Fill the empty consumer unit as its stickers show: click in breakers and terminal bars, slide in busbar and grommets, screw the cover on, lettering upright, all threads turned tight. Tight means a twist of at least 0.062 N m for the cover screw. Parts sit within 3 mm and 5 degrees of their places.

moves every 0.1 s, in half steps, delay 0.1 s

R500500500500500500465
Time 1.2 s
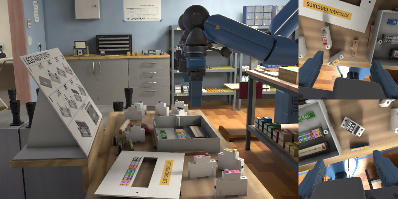C511 R538550599500600500506500600094e615514590 L532550489500600500506500600094e609514482

R499508502500508500500
R494522505500518500500
R486544512500534500500
R477564518500550500500
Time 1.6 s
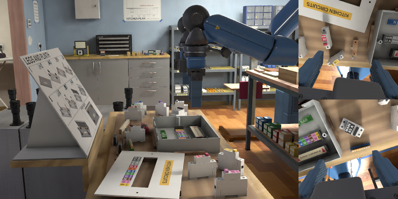C511 R537554599500600500516500599085e615514591 L532550489500600500506500600094e608514482

R474576521500558500500
R476580519500562500500
R480566517500552503500
R486546512500538503500
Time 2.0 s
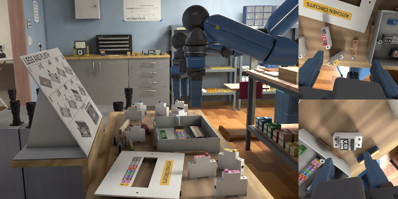C511 R532571604501600500557500582059e611510593 L532550489500600500506500600094e608514482

R491526506502522501500 L503498500
hold
hold
R502498501499500502500
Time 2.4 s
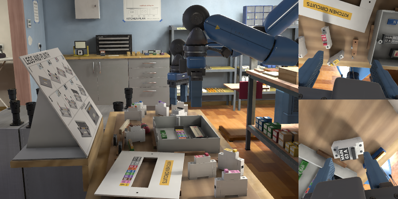C511 R530576605500600500568499574059e609508593 L532550489500600500506500600094e609514482

hold
R500500500
R500506500
R500516500
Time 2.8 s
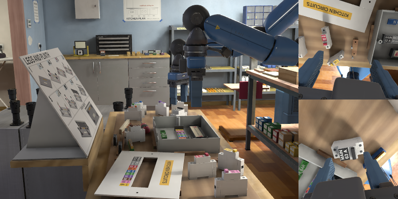C511 R530576605500600500568500573059e609508593 L532550489500600500506500600094e609514482

R500530500
R500542500500502500460
R500540500500502500460
R500532500500500500460
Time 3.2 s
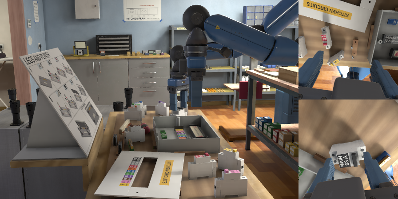C511 R530583605500600500568500573059e607507594 L532550489500600500506500600094e609514482

R500520500
R500506500500500500460
R500504500500500500490
R500504500500500500490
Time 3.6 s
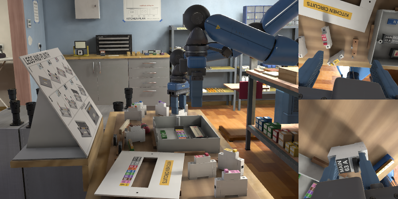C511 R530586605500600500568500573041e605505594 L533550489500600500506500600094e609514482

R500504500500500500490
hold
hold
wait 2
R500488500 L499504492500512500500
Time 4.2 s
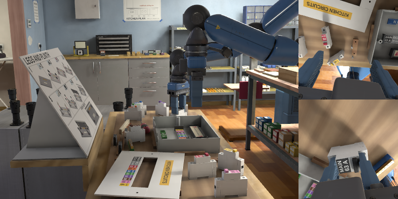C511 R530586605500600500568500573041e605504594 L532550489500600500506500600094e609514482

R501470498 L500510480500528500465
R500442490500504500500 L502516464500544500500
R500422477500506500500 L505520451500558500500
R502420451500512500500 L507522445500566500500
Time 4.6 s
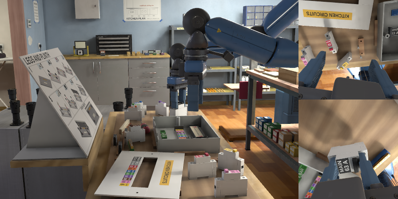C511 R530578604500600500570500572041e608507593 L532553483500600500532500595079e609515480

R501432428500520500500 L507524445500570500500
R501456408500528500500 L505524444500572500500
R498476396500532500500 L504524445500570500500
R499486389500532500500 L503524447500568500500
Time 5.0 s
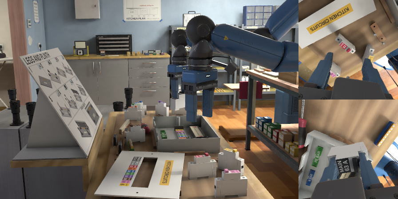C511 R530566587500600500581500559041e610510587 L533558470500600500576500565059e611516475

R499488389500532500500 L505522451499564502500
R500490390500532500500 L505516461499550502500
R502490388499532502500 L505510474500534500500
R500490387497534500500 L501504488500516500500
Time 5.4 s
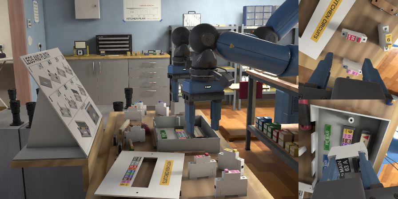C511 R529564562500600501593500537041e609508575 L534563461500600500596500527059e612517471

R500490390498534499500 L500500497
R500490400500530500500
R499492414500526500500
R499492434499518502500
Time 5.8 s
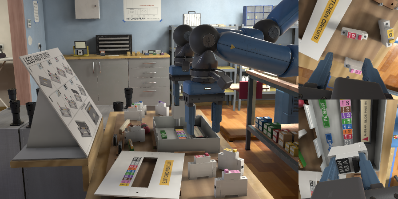C511 R529562538500600500599500513041e606502564 L534563460500600500597500523059e612517470

R500492457499512502500
R502496481
R501496496
R502498501
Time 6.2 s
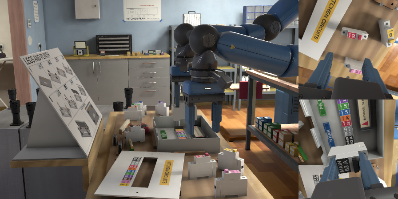C511 R529561530500600500600500505041e604498559 L534563460500600500597500523059e612517470

hold
L501500498500502500500
hold
R503502500 L503504500
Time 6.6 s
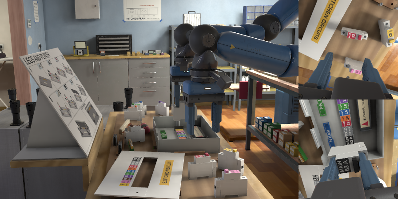C511 R529561530500600500600500506041e604498559 L534563460500600500597500523059e612517470

R502516501e500518500 L502516501e502520501
R500532500e498534499 L502532501e500536500
R500542500e498542499 L500542500e500544500
R498540499e500540500 L499542502e500542500
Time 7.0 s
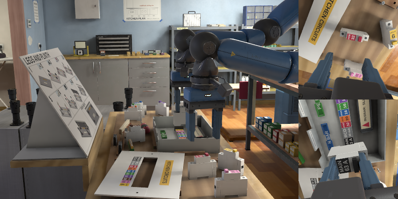C511 R529567530500600500600500506041e604502559 L534569460500600500597500523059e612521470

R500534500e500540500 L500536500e500540500
R500518500e500528500 L501520498e500528500
Re500510500
hold
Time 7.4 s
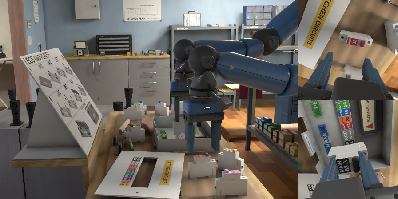C511 R529574530500600500600500506041e604510559 L534576460500600500597500523059e612529470

L502498501
R503498500
hold
R502504497
